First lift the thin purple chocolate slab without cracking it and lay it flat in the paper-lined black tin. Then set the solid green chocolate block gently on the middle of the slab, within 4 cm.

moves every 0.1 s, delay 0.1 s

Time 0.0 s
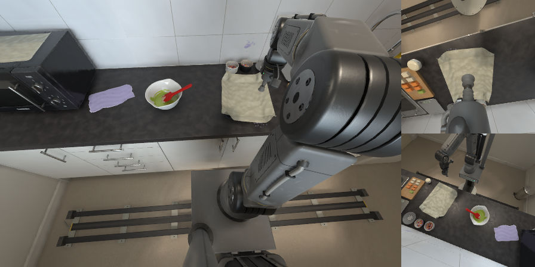C560 R563598359500600500400500495040e542528277

hold
B500502500
B500507500
B500514500
B499521500
B499527500
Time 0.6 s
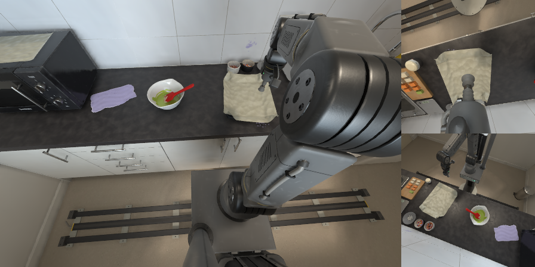C560 R563598359500600500400500495040e541528277

B500533500
B500539501
B499545501
B499550500
B499555500
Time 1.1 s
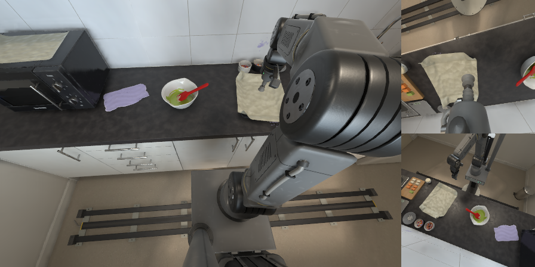C560 R563598360500600500400500495040e542528278

B499559500
B499562501
B499565501
B499567500
B499569500
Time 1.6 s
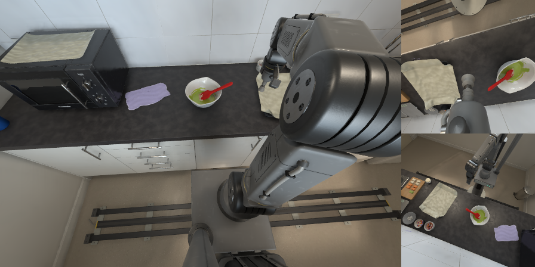C560 R563598359500600500400500495040e542528277

B499570501
B499571501
B499570500
B499569500
B499567501
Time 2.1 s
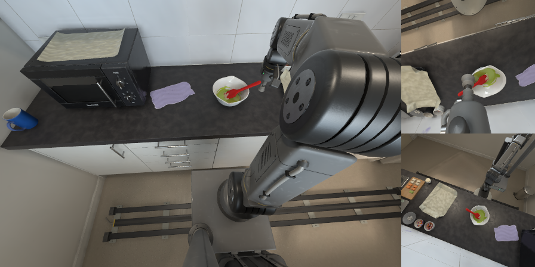C560 R563598360500600500400500495040e542528277

B499565501
B500563500
B499559500
B499555501
B500550501
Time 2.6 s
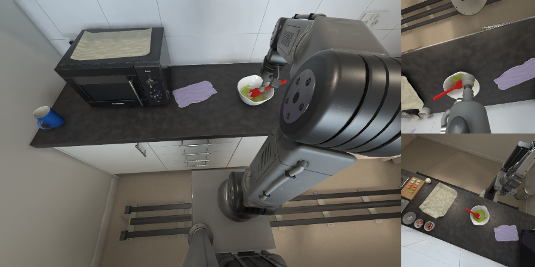C560 R563598360500600500400500495040e542528278

B499545500
B499540500
B500534500
B500528500
B500521500
